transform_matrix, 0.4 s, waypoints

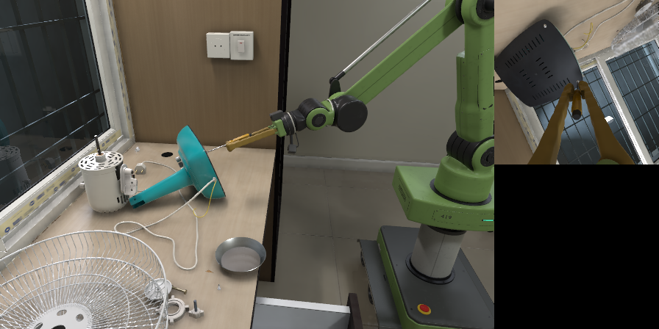R 344 -812 190, 31 -90 -31, 94 24 24, 10. Camera 1252 -644 606, -88 -12 -46, -13 99 0
matrix: 0.141 0.941 0.307 0.344 0.361 0.240 -0.901 -0.812 -0.922 0.238 -0.306 0.190; gripper: 0.010

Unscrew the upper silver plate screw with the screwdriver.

matrix: -0.553 0.777 0.300 0.340 0.098 0.418 -0.903 -0.817 -0.828 -0.470 -0.307 0.191; gripper: 0.000
